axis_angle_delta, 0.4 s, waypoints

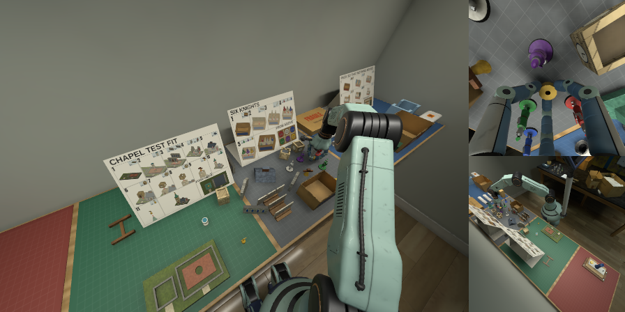R 488 -388 27, -1 1 -100, 52 -86 -1, 24, tips 0 -19 147, 18 11 147, -17 10 147. Base. Camera 52 187 656, 66 -19 -73, -28 -96 0

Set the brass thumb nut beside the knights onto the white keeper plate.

position: -0.2 0.6 8.4; rotation: -0.04 -0.07 1.00 1.2; gripper: 0.9; thumb: 0.0 0.8 -0.3; index: -1.1 -0.5 -0.5; middle: 1.0 -0.6 -0.5
base: 0.0 0.0 0.0
